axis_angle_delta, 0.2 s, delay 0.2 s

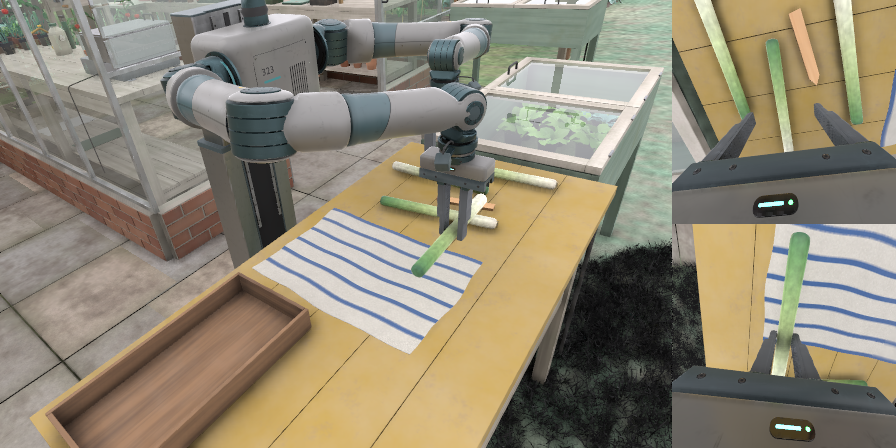R 649 -83 98, 1 0 -100, -100 -4 -1, 28. L 455 226 93, 1 0 -100, -1 -100 0, 110. Base. Camera 979 -769 636, -57 60 -56, 76 64 -9

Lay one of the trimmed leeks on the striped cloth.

right position: -9.0 -8.7 -0.3; rotation: -0.08 0.19 -0.98 2.4; gripper: 2.4
left position: -1.5 0.6 -3.0; rotation: -0.54 0.82 0.18 0.4; gripper: 10.4
base: 0.0 0.0 0.0
